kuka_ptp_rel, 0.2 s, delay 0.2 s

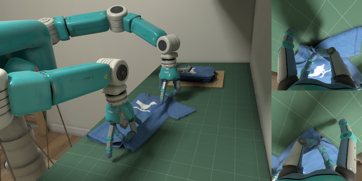R joints 82 26 -78 83 84 -79 -92, 478 -33 31, 1 7 -100, -96 27 1, 0, tips 0 -7 119, 76 0 122, 0 6 119, -84 0 118. L joints 88 49 -100 69 -71 67 16, 567 283 31, -3 -5 -100, 96 -28 -1, 0, tips 0 7 120, 76 0 122, 0 -5 119, -76 0 122. Torso joints 378. Base. Camera 700 -524 393, -30 88 -37, 95 28 -11

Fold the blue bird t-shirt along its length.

R: PTP_REL {A1 -0.22, A2 1.10, A3 1.47, A4 1.15, A5 1.82, A6 -0.23, A7 -0.30}
L: PTP_REL {A1 0.46, A2 0.56, A3 0.59, A4 -0.30, A5 1.89, A6 2.57, A7 -0.53}
